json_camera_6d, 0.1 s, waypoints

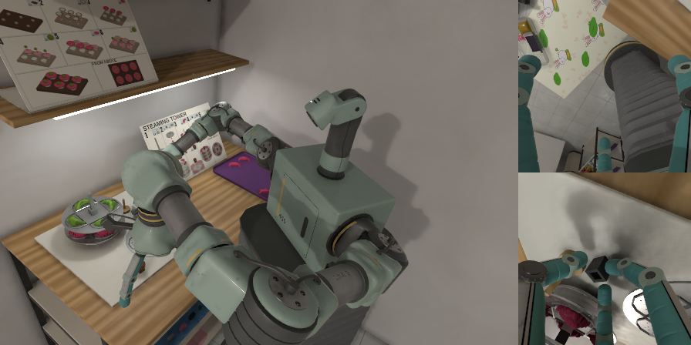R -468 141 1270, -52 76 38, 61 65 -46, 31, tips 0 -30 147, 8 5 146, -26 15 146. L -198 200 650, -12 83 55, -43 -54 72, 142, tips 0 82 147, 71 -41 147, -71 -41 147. Base. Camera 1721, 13 -83 -55
{"right": {"position": [-0.468, 0.141, 1.270], "rotation": [0.598, 0.005, 0.801, 0.609, 0.647, -0.459], "gripper": 0.031, "thumb": [0.000, -0.030, 0.147], "index": [0.008, 0.005, 0.146], "middle": [-0.026, 0.015, 0.146]}, "left": {"position": [-0.198, 0.200, 0.650], "rotation": [-0.892, 0.149, -0.426, -0.434, -0.541, 0.720], "gripper": 0.142, "thumb": [0.000, 0.082, 0.147], "index": [0.071, -0.041, 0.147], "middle": [-0.071, -0.041, 0.147]}, "base": [0.000, 0.000, 0.000]}

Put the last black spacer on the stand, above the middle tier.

{"right": {"position": [-0.467, 0.140, 1.270], "rotation": [0.598, 0.005, 0.801, 0.609, 0.647, -0.458], "gripper": 0.024, "thumb": [0.000, -0.023, 0.147], "index": [0.008, 0.004, 0.145], "middle": [-0.023, 0.013, 0.147]}, "left": {"position": [-0.197, 0.199, 0.651], "rotation": [-0.892, 0.149, -0.426, -0.434, -0.541, 0.720], "gripper": 0.142, "thumb": [0.000, 0.082, 0.147], "index": [0.071, -0.041, 0.147], "middle": [-0.071, -0.041, 0.147]}, "base": [0.000, 0.000, 0.000]}
